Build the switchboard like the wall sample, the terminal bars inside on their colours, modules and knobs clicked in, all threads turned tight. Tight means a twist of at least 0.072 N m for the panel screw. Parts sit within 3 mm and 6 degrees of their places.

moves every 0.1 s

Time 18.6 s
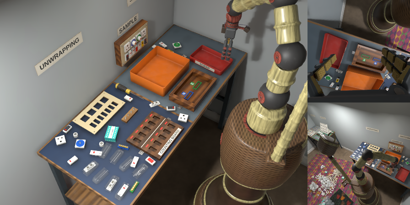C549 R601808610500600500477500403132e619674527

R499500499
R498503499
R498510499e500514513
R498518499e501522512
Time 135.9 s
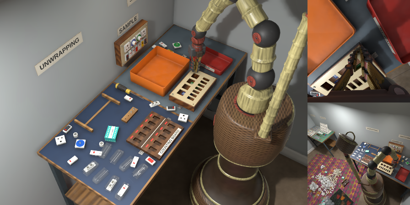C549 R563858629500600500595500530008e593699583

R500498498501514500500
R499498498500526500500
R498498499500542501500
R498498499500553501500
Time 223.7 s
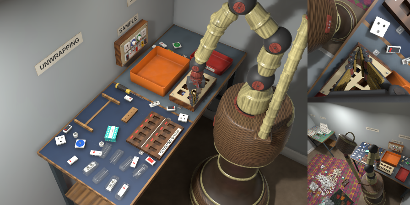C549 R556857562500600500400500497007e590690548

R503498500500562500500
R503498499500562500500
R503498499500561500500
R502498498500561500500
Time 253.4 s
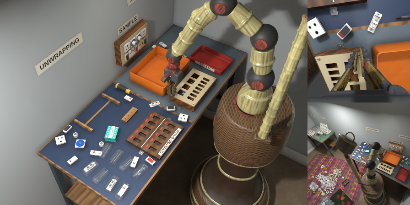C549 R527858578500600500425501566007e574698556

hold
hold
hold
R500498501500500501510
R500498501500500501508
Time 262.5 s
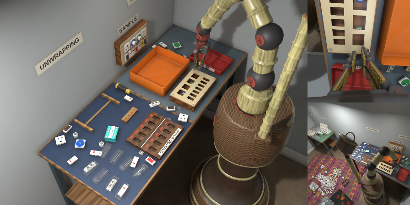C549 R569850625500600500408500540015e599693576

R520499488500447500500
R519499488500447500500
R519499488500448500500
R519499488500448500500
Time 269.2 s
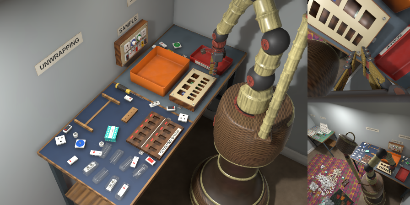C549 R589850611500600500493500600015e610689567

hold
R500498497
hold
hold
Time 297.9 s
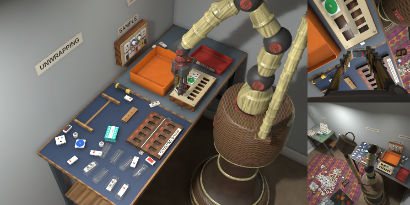C549 R536837569500600499545499411047e595685545

R522499519501533500500
R521498519501533500500
R522499519500533500500
R521499520500533499500
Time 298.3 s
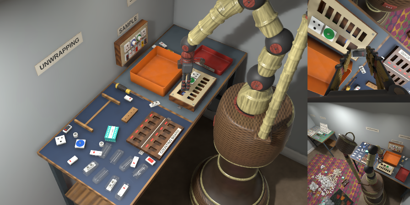C549 R544837576499600500500500400047e600684547

R521499520500533499500
R521499519501532499500
R522499519501532500500
R522499519500533500500
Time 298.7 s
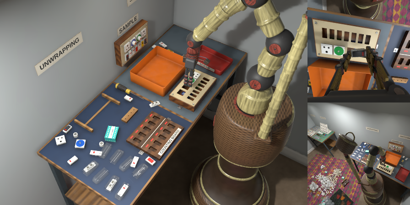C549 R552837584500600500456500410047e603684549

R521499519500533500500
R521500519500533499500
R521499519501533499500
R521499519501533499500
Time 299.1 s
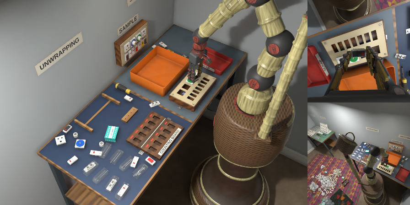C549 R560838592500600499420499440047e606683552

R521499519501532500500
R521499519500532500500
R521499519500533500500
R521499519500533499500
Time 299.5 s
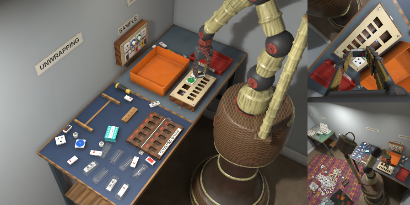C549 R569838600499600499402499481047e608683554

R521501518501533499500
R520503518501533499500
R518509516501533500500
R515516513500533500500
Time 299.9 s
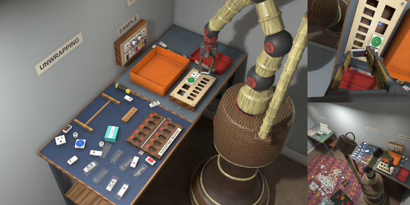C549 R576840608500600500404500527047e609685558

R511523508500528500500
R507528505500520499500
R503525501501512499500
R501513499501505500500
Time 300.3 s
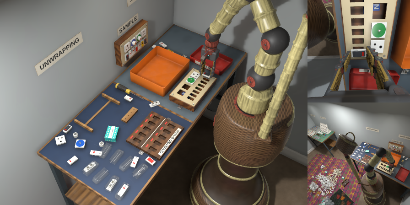C549 R579850611501600499417501555047e605690568

hold
hold
hold
hold
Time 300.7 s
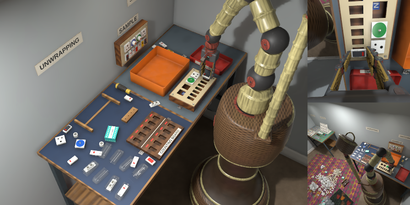C549 R579851610500600500417500556047e605690568

hold
hold
R501498498
hold
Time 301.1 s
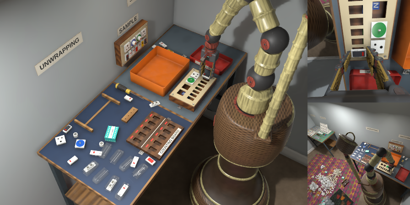C549 R579851610500600500417500556047e605690568

hold
hold
R501501499
R501504498
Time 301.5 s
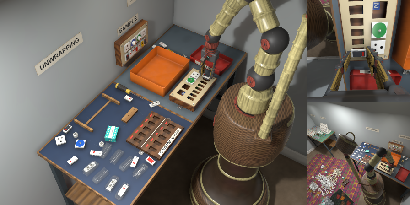C549 R579852610500600500417500556047e605690568

R501505498
R501504499
R501503499
R501503499
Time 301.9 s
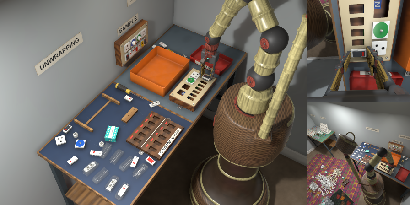C549 R579854610500600500417500556047e604691569

hold
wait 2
R501502499
R501505499
R501507499
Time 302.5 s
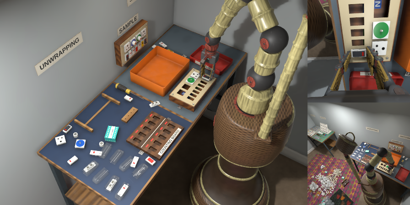C549 R579855610500600500417500556047e603692570

R501508499
R501508499
R501510498
R501512498
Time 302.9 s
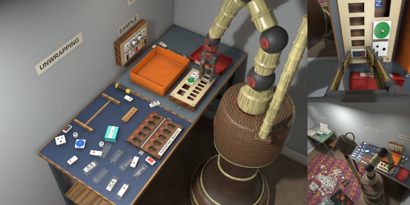C549 R579856610500600500417500556047e603693572

R501512498
hold
R501510498
R501504499
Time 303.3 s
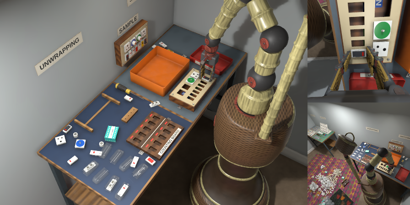C549 R579857610500600500417500556047e602693572

R501499499
R501497499
hold
hold
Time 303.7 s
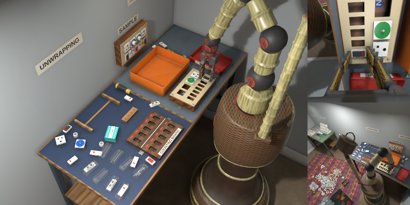C549 R579857610500600500417500556047e603693571

R501497499500500500510
R501497499500500500509
hold
hold
hold
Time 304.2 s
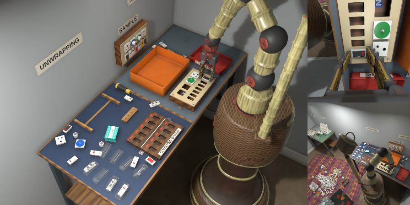C549 R579856610500600500417500556053e603693571

hold
R500496499
R500482499
R499467501
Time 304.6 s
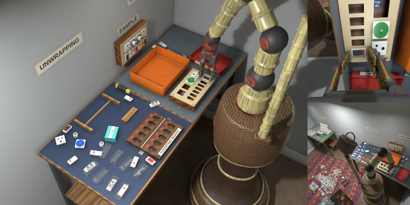C549 R579852610500600500417500556056e604692570

R491460513
R480465528500501500500
R469478545499502500500
R464492553
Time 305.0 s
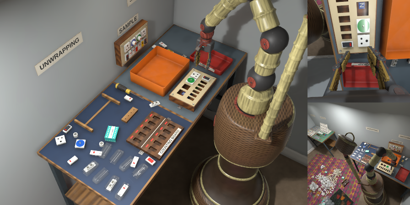C549 R570841622500600500418500557056e605688567

R463500556500502500500
R463500555501502500500
R464499553
R463498553501502501500
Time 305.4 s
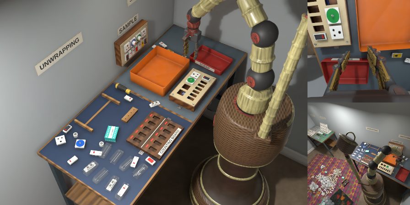C549 R555841645501600499419501559056e595696582

R463499554
R463499554501502501500
R463499554
R463501553501502501500
